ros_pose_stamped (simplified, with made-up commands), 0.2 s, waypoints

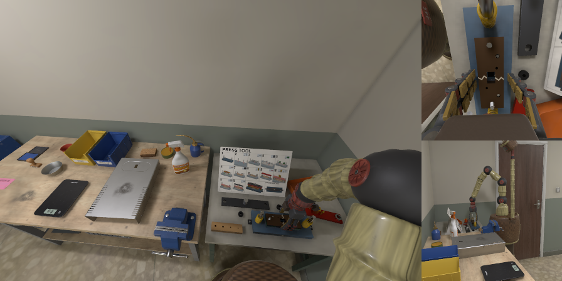R 374 -172 921, 0 0 -100, 100 -4 0, 72. Base. Camera 59 193 1753, 73 3 -68, 5 -100 0
pose: {position: {x: 0.3739, y: -0.1723, z: 0.9205}, orientation: {x: -0.723, y: -0.691, z: 0.000, w: 0.001}}
gripper: {position: 0.0720}
base: {forward: 0.0000, left: 0.0000, turn_left: 0.000}

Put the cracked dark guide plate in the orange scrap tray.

pose: {position: {x: 0.3730, y: -0.1719, z: 0.9150}, orientation: {x: -0.722, y: -0.691, z: -0.001, w: -0.001}}
gripper: {position: 0.0450}
base: {forward: 0.0001, left: -0.0001, turn_left: 0.000}
